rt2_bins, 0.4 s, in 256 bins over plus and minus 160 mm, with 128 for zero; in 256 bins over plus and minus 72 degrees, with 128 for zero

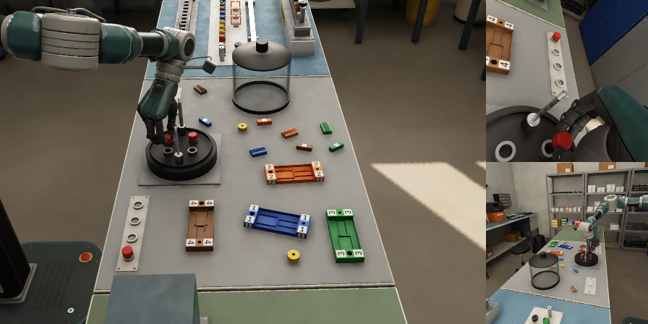R 514 -102 91, 3 -1 -100, -49 -87 -1, 14, tips 15 32 124, 24 61 125, 6 60 125, -10 43 56, -22 42 51. Base. Camera 690 -1077 832, 1 76 -65, 100 -1 0

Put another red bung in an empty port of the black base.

0 128 130 111 127 128 126 255 130 140 121 127 121 125 128 122 125 128 128 128 128 128 128 128 128 128
